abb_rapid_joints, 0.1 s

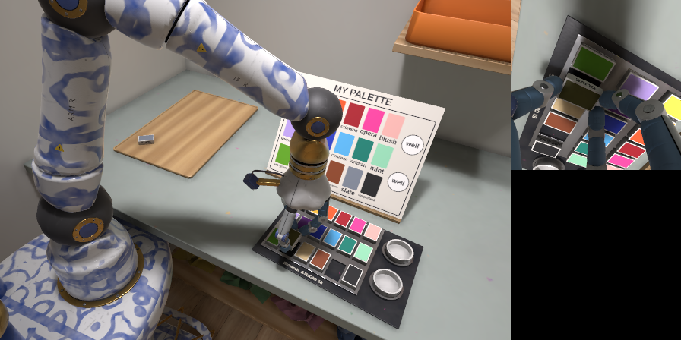R joints 27 12 -40 114 9 57 -60, 232 -340 41, 0 -1 -100, 98 -20 0, 31, tips 0 -46 146, 10 7 147, -10 7 147. Torso joints 373. Base. Camera -199 -407 540, 72 26 -64, 37 -93 4
MoveAbsJ [27.3,11.5,-39.9,114.2,8.7,56.8,-59.6], vmax, fine, tool0;
g_MoveTo 30.5;
Set_thumb [0.0,-45.7,146.4];
Set_index [10.2,6.5,146.8];
Set_middle [-9.9,6.7,147.4];
Set_torso [373.0];
Set_base [0.0,0.0,0.0];

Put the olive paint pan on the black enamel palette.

MoveAbsJ [27.2,11.5,-39.8,114.3,8.6,56.6,-59.6], vmax, fine, tool0;
g_MoveTo 15.8;
Set_thumb [0.0,-41.0,145.7];
Set_index [10.3,3.6,146.1];
Set_middle [-10.0,3.2,146.8];
